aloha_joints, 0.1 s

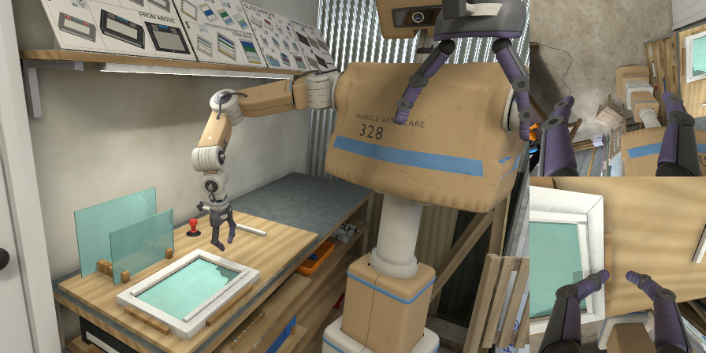R joints 72 58 -115 92 -64 -7 -70, 241 -450 83, -25 -7 -97, -93 -25 26, 23, tips 0 -20 146, 0 20 146. L joints 156 5 -145 83 -60 70 -117, 394 210 564, 0 0 -100, 0 -100 0, 126, tips 0 75 146, 0 -74 147. Torso joints 682. Base. Camera 879 355 607, -68 -68 -28, -72 70 4
[2.722, 0.085, -2.524, 1.443, -1.050, 1.219, -2.042, 1.00, 0.000, 0.075, 0.146, 0.000, -0.074, 0.147, 1.257, 1.005, -2.001, 1.609, -1.126, -0.117, -1.224, 0.19, 0.000, -0.020, 0.146, 0.000, 0.020, 0.146, 0.682, 0.000, 0.000, 0.000]

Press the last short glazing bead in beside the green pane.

[2.721, 0.085, -2.526, 1.442, -1.049, 1.218, -2.043, 1.00, 0.000, 0.075, 0.146, 0.000, -0.074, 0.147, 1.194, 1.309, -2.017, 1.849, -0.912, -0.277, -1.361, 0.19, 0.000, -0.021, 0.146, 0.000, 0.020, 0.146, 0.682, 0.000, 0.000, 0.000]
